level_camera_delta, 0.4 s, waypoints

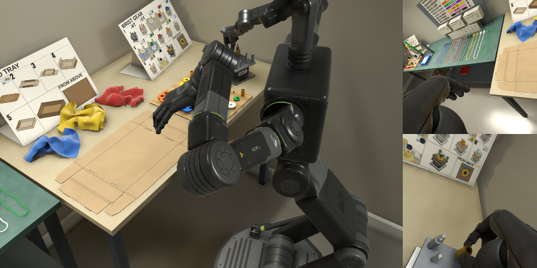R 106 949 1770, 1 100 5, -49 -4 87, 3, tips 16 34 124, 17 59 126, 7 45 62, -10 43 56, -22 42 51. L -77 682 870, 0 100 -1, 100 0 7, 96, tips 15 12 123, 21 -106 124, 4 -106 125, -13 -107 122, -28 -104 102. Base. Camera 1069, -2 64 77, 100 3 0

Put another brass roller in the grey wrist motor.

R500510500500500500497t502514496i502485495m500500500r500500500l500500500 L500500500500500500500 B500500500
